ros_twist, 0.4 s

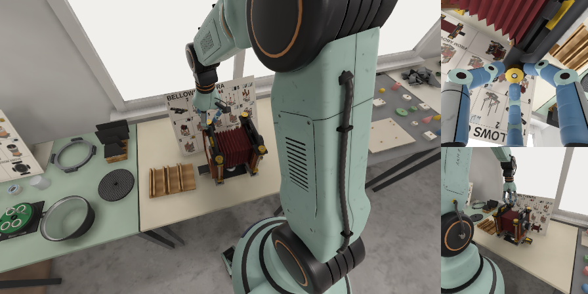R 471 4 259, 0 0 -100, 17 99 0, 30, tips 0 -24 147, 20 11 147, -20 12 147. Base. Camera 33 177 771, 50 -26 -83, -46 -89 0

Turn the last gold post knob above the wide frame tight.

twist: {linear: {x: 0.000, y: 0.000, z: -0.003}, angular: {x: 0.00, y: 0.00, z: 0.11}}
gripper: {position: 0.007}
thumb: {thumb_x: 0.000, thumb_y: 0.018, thumb_z: 0.000}
index: {index_x: -0.015, index_y: -0.009, index_z: -0.001}
middle: {middle_x: 0.012, middle_y: -0.007, middle_z: 0.000}
cmd_vel: {linear: {x: 0.000, y: 0.000}, angular: {z: 0.000}}
